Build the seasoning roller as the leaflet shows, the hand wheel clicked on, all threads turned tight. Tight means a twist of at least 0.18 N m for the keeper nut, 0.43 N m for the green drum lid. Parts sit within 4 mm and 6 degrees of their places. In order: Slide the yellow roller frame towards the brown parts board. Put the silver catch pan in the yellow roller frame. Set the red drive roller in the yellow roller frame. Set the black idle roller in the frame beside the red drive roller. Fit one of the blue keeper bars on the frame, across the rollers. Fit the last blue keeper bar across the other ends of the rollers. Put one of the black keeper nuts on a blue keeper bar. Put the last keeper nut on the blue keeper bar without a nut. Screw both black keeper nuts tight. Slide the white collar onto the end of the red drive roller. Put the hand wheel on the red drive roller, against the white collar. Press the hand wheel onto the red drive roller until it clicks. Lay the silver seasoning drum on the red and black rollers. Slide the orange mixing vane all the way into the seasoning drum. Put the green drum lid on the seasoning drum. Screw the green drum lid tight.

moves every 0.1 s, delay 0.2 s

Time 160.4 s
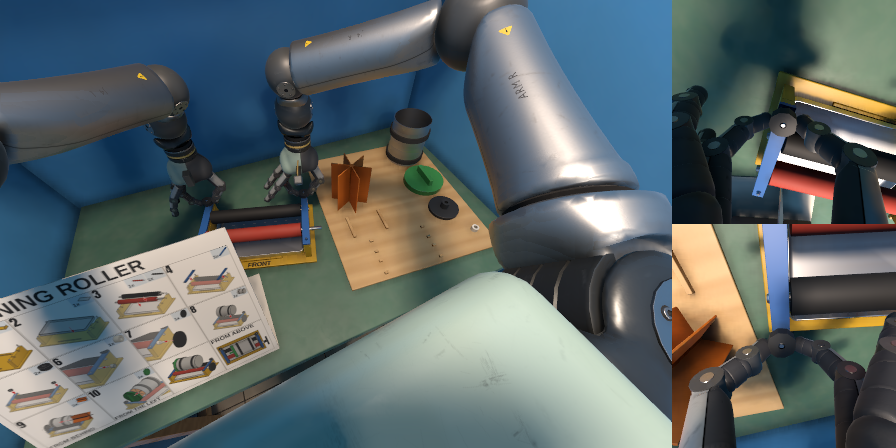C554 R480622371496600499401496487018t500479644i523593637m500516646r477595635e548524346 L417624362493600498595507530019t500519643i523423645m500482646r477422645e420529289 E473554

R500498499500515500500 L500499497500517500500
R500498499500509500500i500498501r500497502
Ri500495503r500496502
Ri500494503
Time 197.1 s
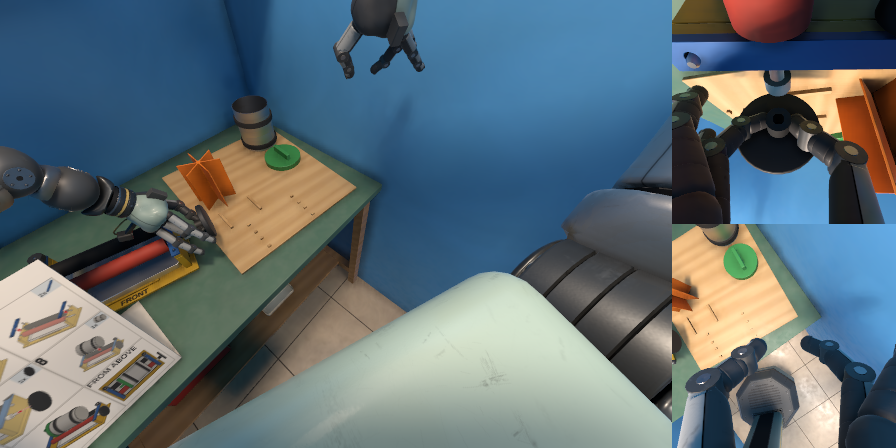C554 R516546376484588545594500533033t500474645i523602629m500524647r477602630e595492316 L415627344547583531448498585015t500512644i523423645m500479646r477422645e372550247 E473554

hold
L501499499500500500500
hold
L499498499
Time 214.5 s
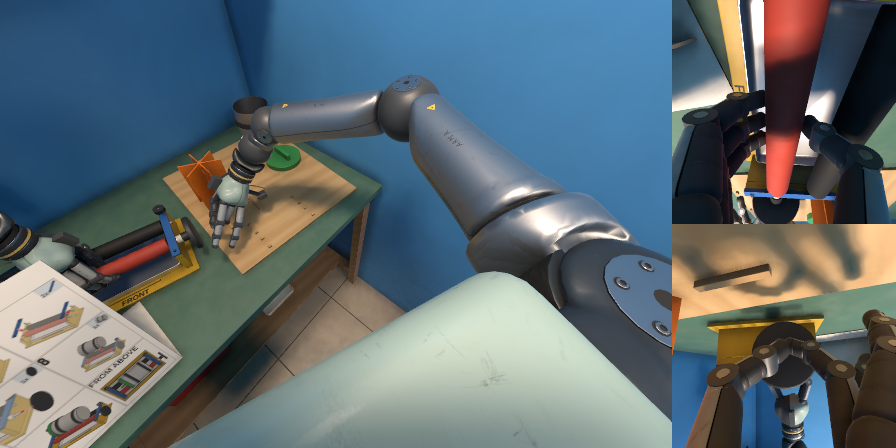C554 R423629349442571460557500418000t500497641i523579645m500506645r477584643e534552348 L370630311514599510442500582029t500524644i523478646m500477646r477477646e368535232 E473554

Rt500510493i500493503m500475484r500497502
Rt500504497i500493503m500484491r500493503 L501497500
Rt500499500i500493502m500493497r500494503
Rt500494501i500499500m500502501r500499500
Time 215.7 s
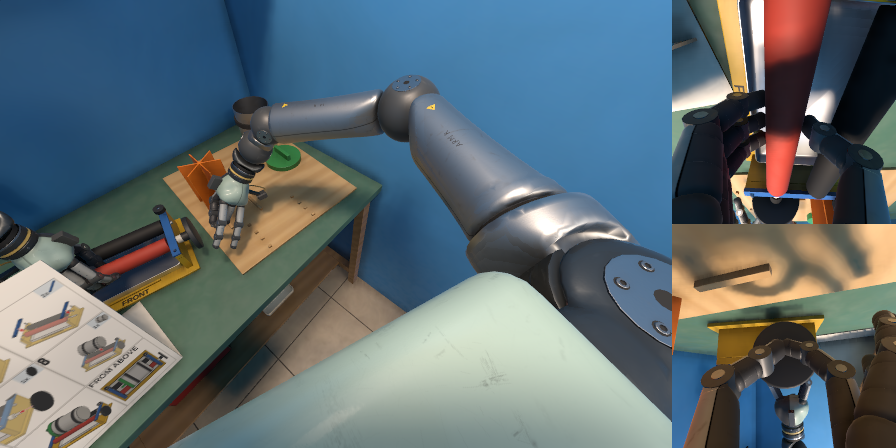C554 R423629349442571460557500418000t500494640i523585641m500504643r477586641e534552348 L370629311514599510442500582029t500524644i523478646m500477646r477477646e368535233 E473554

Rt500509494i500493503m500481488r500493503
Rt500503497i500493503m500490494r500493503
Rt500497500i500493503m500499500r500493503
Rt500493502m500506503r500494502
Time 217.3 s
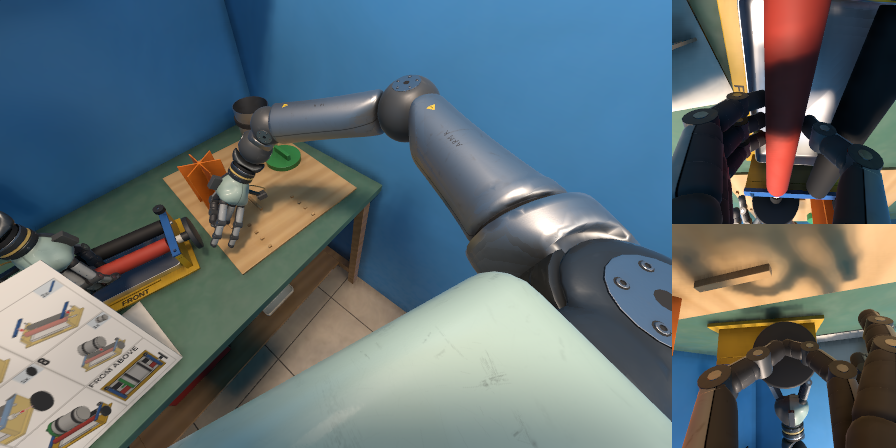C554 R423629349442571460557500418000t500492639i523575646m500504642r477575646e534552348 L370629311514599510442500582029t500524644i523478646m500477646r477477646e368535233 E473554

Ri500508496r500508497
Rt500509497i500514493m500487493r500514494
Rt500525486i500513494m500464472r500513494
Rt500535476i500506497m500455455r500506497
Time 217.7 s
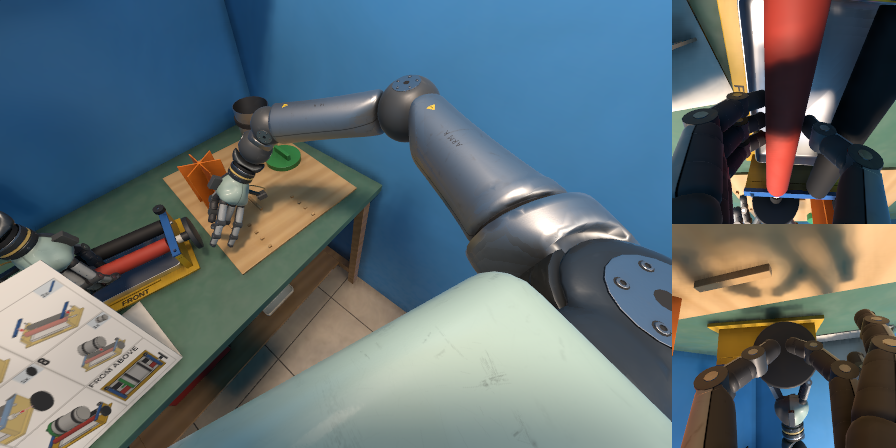C554 R423629349442571460557500418004t500487641i523573647m500509646r477573647e534552348 L370629311514599510442500582029t500524644i523478646m500477646r477477646e368535233 E473554

Rt500528481i500494503m500463466r500495502
Rt500521487i500493504m500469475
Rt500515491i500493503m500475482r500493503
Rt500509494i500493503m500482489r500493503
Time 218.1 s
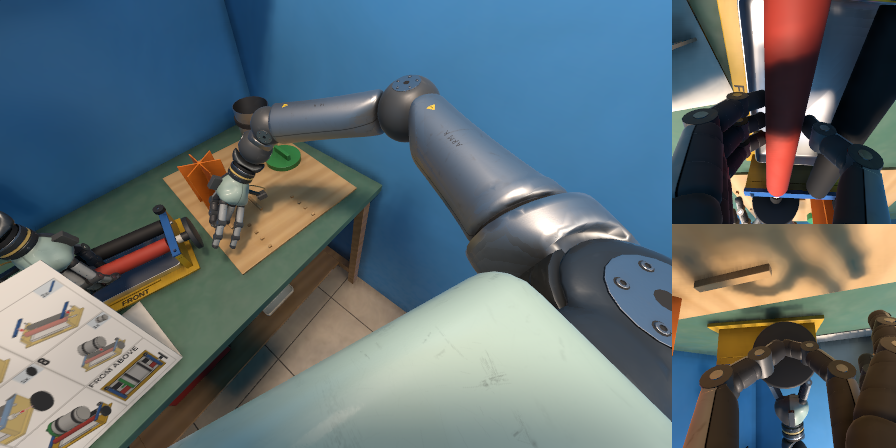C554 R423629349442571460557500418000t500494639i523581644m500504642r477581643e534552348 L370629311514599510442500582029t500524644i523478646m500477646r477477646e368535233 E473554

Rt500503498i500493503m500491495r500493503
Rt500497501i500493503m500499501r500493503
Rt500493503i500496501m500507504r500494502
Ri500506497r500505498
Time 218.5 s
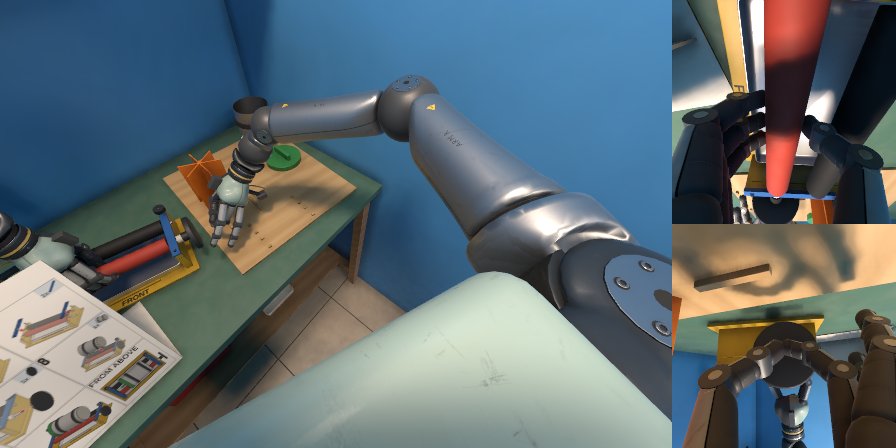C554 R423629349442571460557500418000t500492639i523573647m500504643r477573647e534552348 L370629311514599510442500582029t500524644i523478646m500477646r477477646e368535233 E473554

Rt500499501i500513494m500500499r500513494
Rt500517491i500516493m500474483r500516493
Rt500531480i500509495m500457462r500510495
Rt500531477i500499500m500460461r500499500
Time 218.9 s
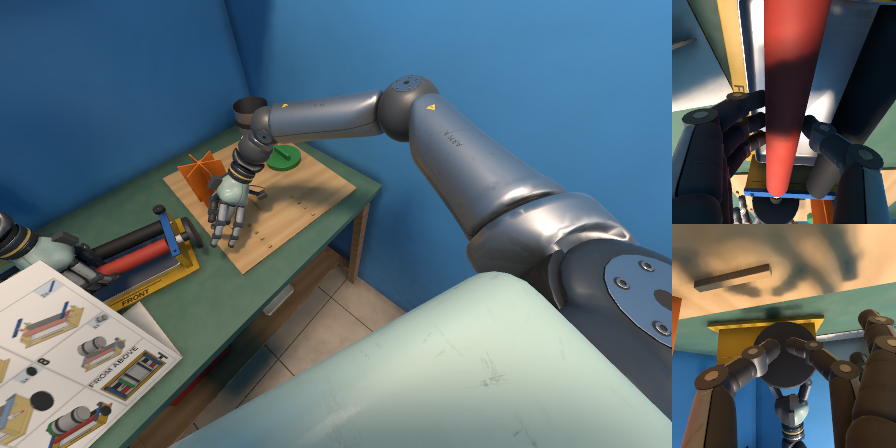C554 R423629349442571460557500418005t500487642i523576646m500509646r477576646e534552348 L370629311514599510442500582029t500524644i523478646m500477646r477477646e368535233 E473554

Rt500524484i500493504m500467472r500493504
Rt500518488i500493503m500473479
Rt500512493i500493503m500480487r500493503
Rt500506496i500493503m500488493r500493503
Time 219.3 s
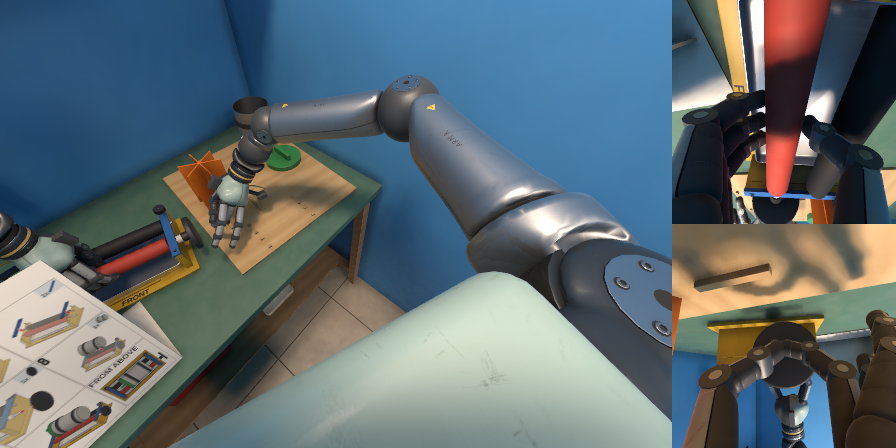C554 R423629349442571460557500418000t500493639i523581644m500503641r477580644e534552348 L370629311514599510442500582029t500524644i523478646m500477646r477477646e368535233 E473554

Rt500500499i500493503m500496498r500493503
Rt500495502i500493503m500505503r500493503
Rt500494503i500501500m500507505r500500499
Ri500510496m500506504r500509496
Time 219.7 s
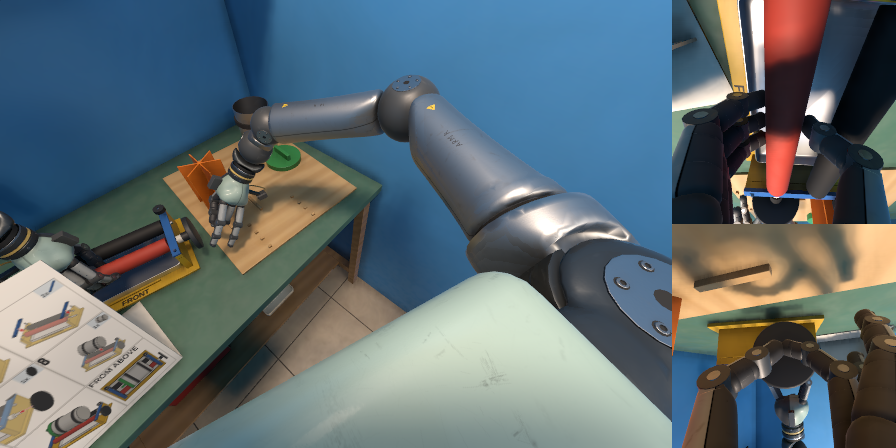C554 R423629349442571460557500418000t500491639i523572647m500504642r477573648e534552348 L370629311514599510442500582029t500524644i523478646m500477646r477477646e368535233 E473554

Rt500509497i500515493m500486493r500516493
Rt500525486i500513494m500463472r500513494
Rt500535475i500505497m500454454r500505497
Rt500528481i500495502m500463466r500496502
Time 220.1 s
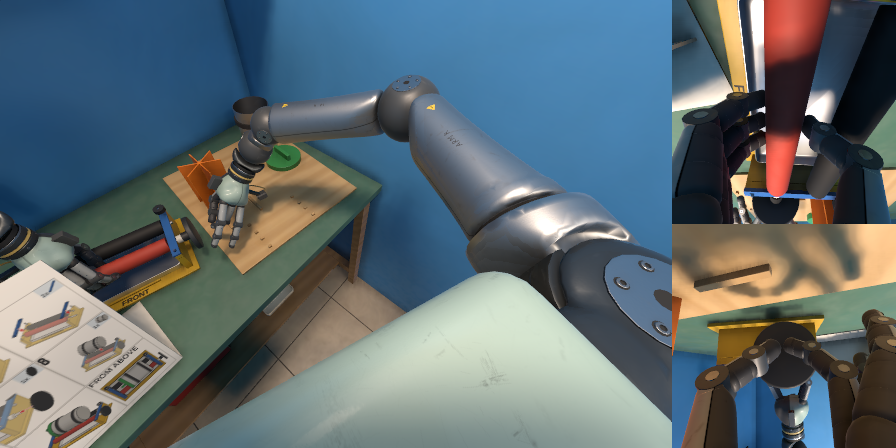C554 R423629349442571460557500418000t500490641i523581644m500503643r477582644e534552348 L370629311514599510442500582029t500524644i523478646m500477646r477477646e368535233 E473554

Rt500522486i500493504m500469475r500493504
Rt500515491i500493503m500475482r500493503
Rt500509494i500493503m500483489r500493503
Rt500503498i500493503m500491495r500493503
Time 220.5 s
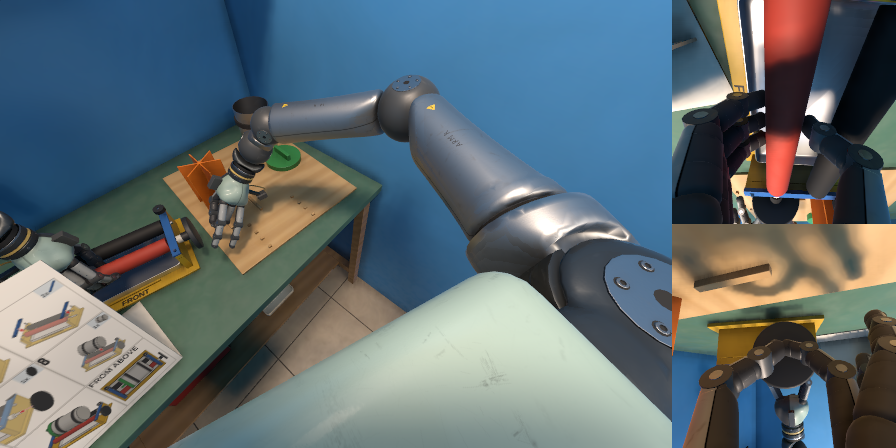C554 R423629349442571460557500418000t500493639i523580645m500503642r477580645e534552348 L370629311514599510442500582029t500524644i523478646m500477646r477477646e368535233 E473554

Rt500497500i500493503m500500501r500493503
Rt500493503i500495502m500507504r500495502
Ri500505498r500505498
Rt500499502i500513494m500501501r500512494
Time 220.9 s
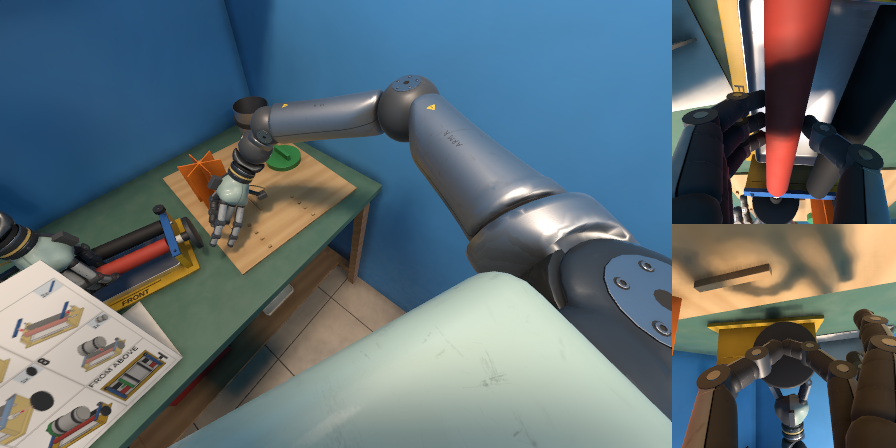C554 R423629349442571460557500418000t500490640i523572648m500505643r477572648e534552348 L370629311514599510442500582029t500524644i523478646m500477646r477477646e368535233 E473554

Rt500517492i500516492m500475484r500515493
Rt500532481i500510495m500457464r500510495
Rt500533476i500501499m500459458r500501499
Rt500526482i500493504m500465469r500493504
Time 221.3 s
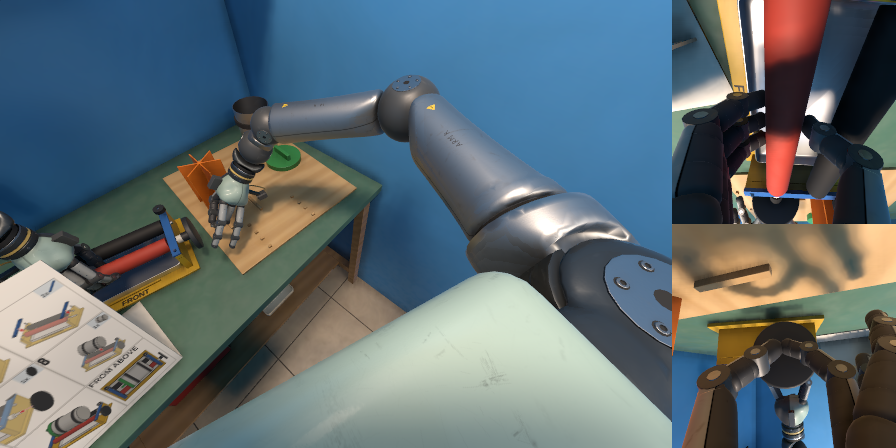C554 R423629349442571460557500418000t500489641i523581644m500504643r477581644e534552348 L370629311514599510442500582029t500524644i523478646m500477646r477477646e368535233 E473554

Rt500519487m500471477r500493504
Rt500513492i500493503m500478485r500493503
Rt500507495i500493503m500486491r500493503
Rt500501499i500493503m500494497r500493503
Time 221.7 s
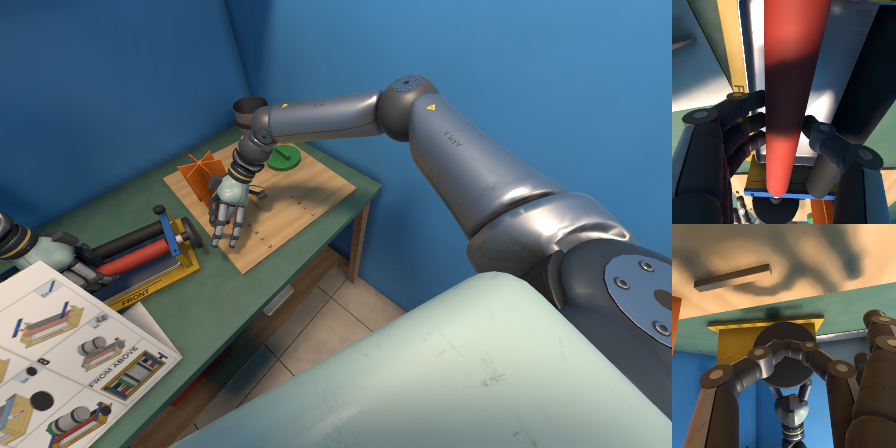C554 R423629349442571460557500418000t500493640i523579645m500504642r477579645e534552348 L370629311514599510442500582029t500524644i523478646m500477646r477477646e368535233 E473554

Rt500495501i500493503m500504502r500493503
Rt500494503i500499500m500507504r500499500
Rt500495502i500508496r500508496
Rt500507497i500515493m500489494r500515493
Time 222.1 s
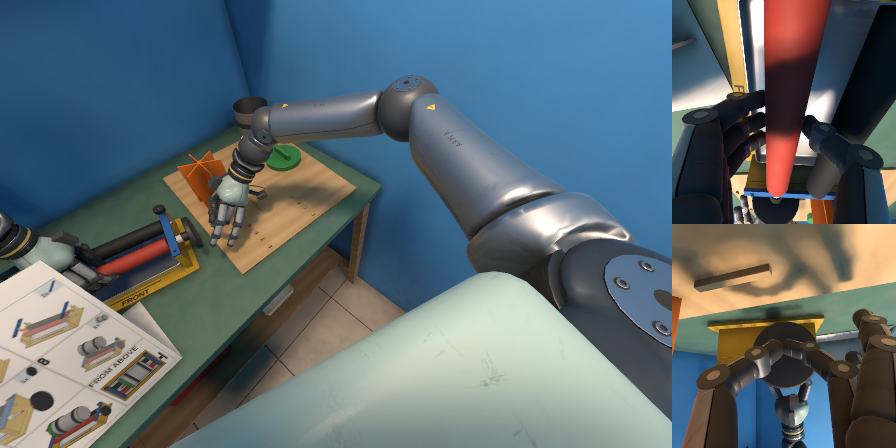C554 R423629349442571460557500418000t500490640i523571648m500506643r477571648e534552348 L370629311514599510442500582029t500524644i523478646m500477646r477477646e368535233 E473554

Rt500524487i500514493m500466475r500514493
Rt500535475i500506497m500454454r500506497
Rt500528481i500495503m500462466r500495502
Rt500522486m500468474
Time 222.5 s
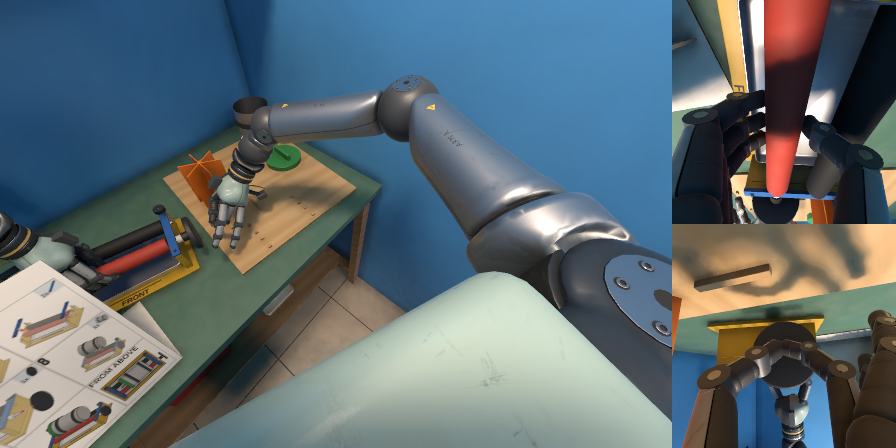C554 R423629349442571460557500418000t500492640i523584642m500503642r477584642e534552348 L370629311514599510442500582029t500524644i523478646m500477646r477477646e368535233 E473554

Rt500516491i500493503m500474482r500493503
Rt500510494i500493503m500482489r500493503
Rt500504498i500493503m500490495r500493503
Rt500498500i500493503m500499500r500493503
